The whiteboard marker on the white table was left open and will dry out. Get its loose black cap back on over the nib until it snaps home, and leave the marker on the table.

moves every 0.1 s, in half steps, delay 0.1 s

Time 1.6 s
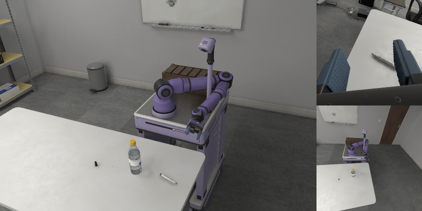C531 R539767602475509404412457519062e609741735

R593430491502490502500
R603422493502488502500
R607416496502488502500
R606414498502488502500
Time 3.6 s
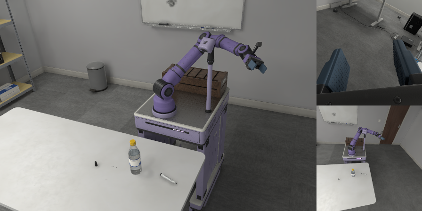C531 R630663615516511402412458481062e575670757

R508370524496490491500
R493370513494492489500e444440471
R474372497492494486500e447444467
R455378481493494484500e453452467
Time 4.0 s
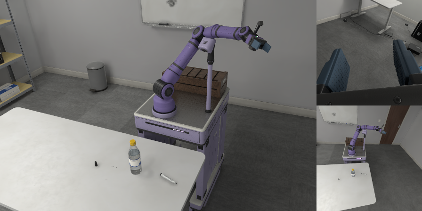C531 R632634620523507403410463476062e563657752

R436396461491496484500e462460464
R422414442489498482500
R414442428489500482500
R408466417491500484500
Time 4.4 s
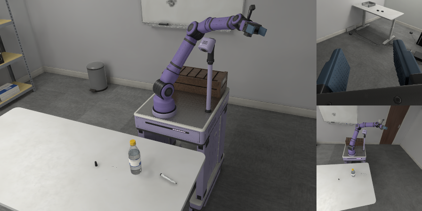C531 R617609610526496404407474476062e552646741

R410492409492500486500
R410510407494502489500
R416528408496500491500
R420542409497500493500
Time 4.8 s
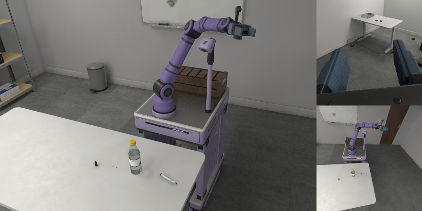C531 R599608592525490404404481477062e549642733

R423554412499500496500
R427562415501500496500
R432568420502498498500
R435578422506498501500e486492436
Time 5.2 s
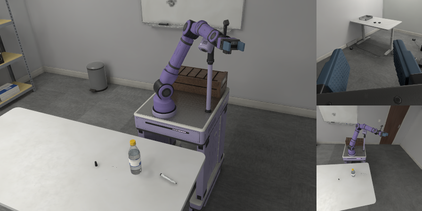C531 R580622569525488404404485477062e544638717

R441586427507498503500e488496437
R444592430507498505500e484496434
R445596435509496506500e483498431
R450604442511496508500e485502432
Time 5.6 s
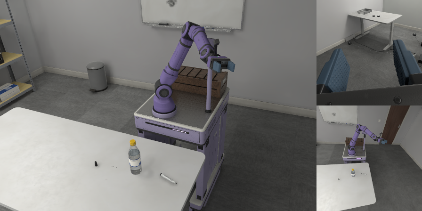C531 R568639554527493404405484475062e543638706

R455608447512494511500e487506432
R457612449514494511500e493510431
R460616456516494513500
R462620462517492516500
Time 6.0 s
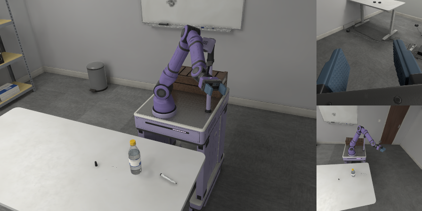C531 R558663541530503405407480470062e541639691

R464622467518492514500
R465624471519494516500
R468626477521492518500
R469626484521492516500
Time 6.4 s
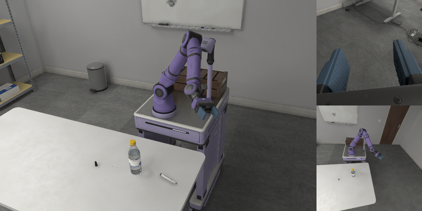C531 R550690532534520408411474462062e542644676

R470630488523492519500e500530437
R471630494523490521500
R471628501525490519500
R472632507526492521500
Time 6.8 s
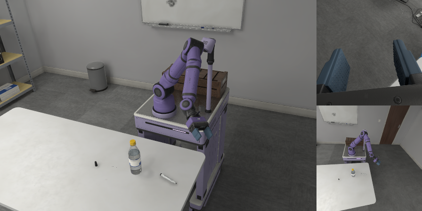C531 R543719529536539415418470451062e543651662

R471632513528490524500e513544445
R470632517530490524500e516548446
R471630523532490524500e516550450
R470628531532488526500e517552452
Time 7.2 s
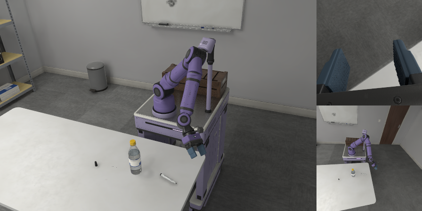C531 R536753531532565431429468437062e546663647

R470628539535488531500e525558456
R469626543538488534500e534566460
R468620551540486534500e544574464
R464614558544484537500e555584470
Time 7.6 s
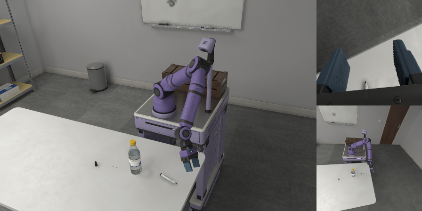C531 R530778538522584451441471425062e551673640

R464594558543484539500e559588479
R469580557541486539500e560590487
R474558550538488534500e552582494
R478540543533488531500e545572497
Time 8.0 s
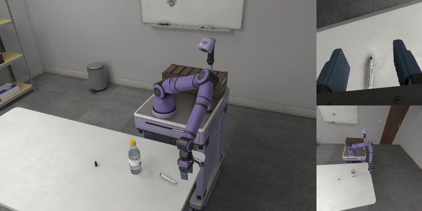C531 R522801550499598482457484411062e563692636

R481524535528488526500e535558501
R489514526523490521500e528548501
R490508520517494516500e524544503
R493504515514496513500e522538504
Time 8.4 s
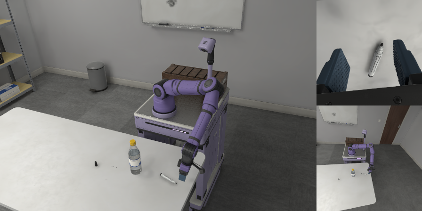C531 R518807557480598503466496406062e571705636

R496500509e512524502
hold
R500498502500500500500
hold
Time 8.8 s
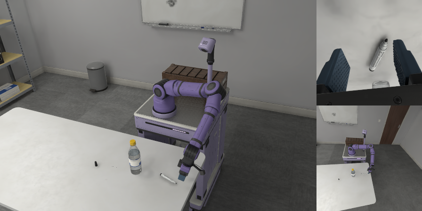C531 R518808559474596509468500405062e574710636

R497498504500500500482
R481502504500504500500
R462508507500510500500
R449512511500522502500
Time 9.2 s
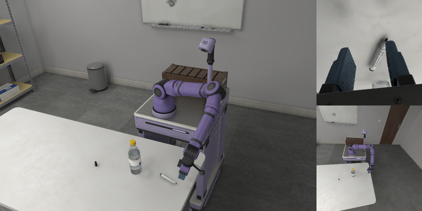C531 R516809559474596509467501406044e573710636

R447514512502532502500
R451516511502536502500
R461518511502534502500
R469520512502528502500
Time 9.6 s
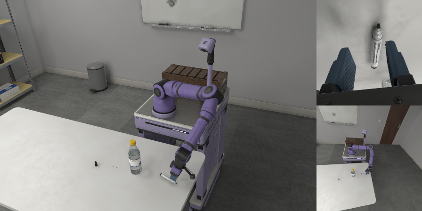C531 R505812561476596516448501415044e569714630

R473522511500518502500
R480522508500508500500
R486518508500504500500
R493510505e502514498
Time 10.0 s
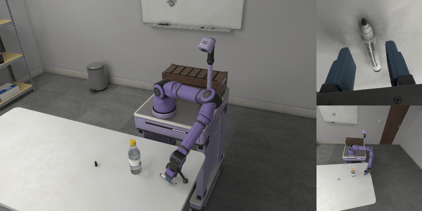C531 R499818563477595520436501423044e566718626

hold
hold
hold
hold
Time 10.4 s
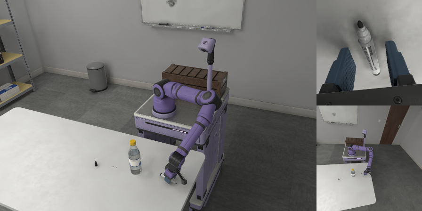C531 R498819563477595520435501424044e566720626

hold
R502496502
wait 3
R500498502
R500502502
R500504502
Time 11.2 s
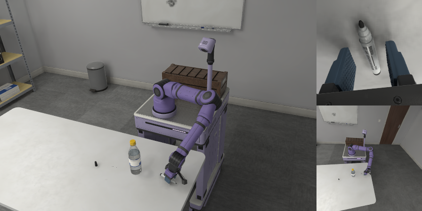C531 R499819563477595520435501424044e566720626

R500504502
R500502502
R500504502
R500504502
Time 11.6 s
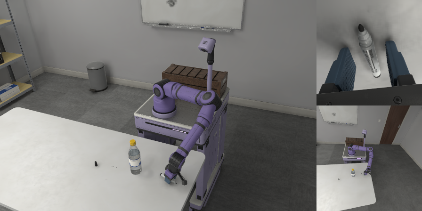C531 R499820563477595520435501424044e566721626

R500504502
R500504502
R500498502
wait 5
R500496502
R500494502
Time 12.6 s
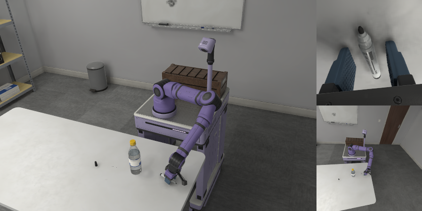C531 R499821563477595520435500424044e566721625

hold
hold
hold
R500498502500500500463
hold
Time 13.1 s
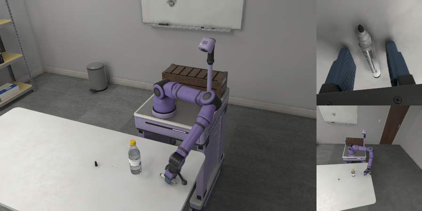C531 R498820563477595520435501424044e566721625

hold
hold
hold
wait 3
R497478493
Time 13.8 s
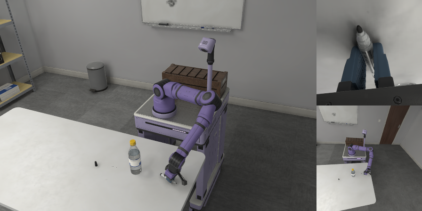C531 R498821563477595520435501424014e566721625

R491458482
R479440463494500497500
R465432448491502492500
R451428438486504487500
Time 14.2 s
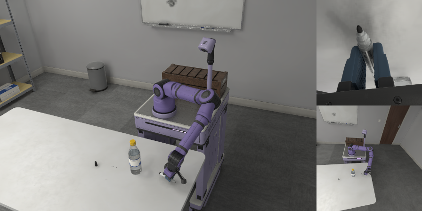C531 R495811557479596518435500424014e560714623

R441430434479504482500e426452470
R432432432470506476500e414442469
R427438435465506471500e401436473
R420442440461508468500e391436475
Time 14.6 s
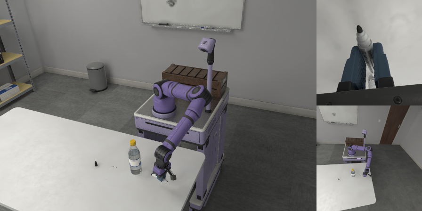C531 R484798544492600505432498426014e547706618

R413448447459508468500e384442480
R404454459458508465500e375446484
R398460470456510463500e366454486
R397472486456510463500e365464492
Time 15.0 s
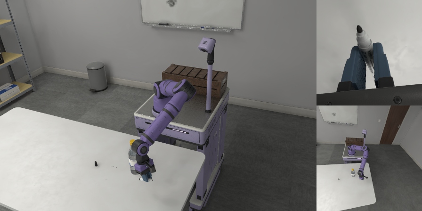C531 R464787532515596475427494432014e522693613

R392480502456510463500e362476496
R394492520456508463500e364490498
R397504537456508463500e367504501
R405514551456510463500e371516502
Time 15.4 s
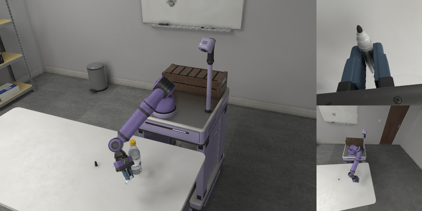C531 R441783532537575445421494439014e493687612

R415522559460510466500e379528503
R422530568465508471500e387538505
R431538574470506474500e397546505
R446540569479504482500
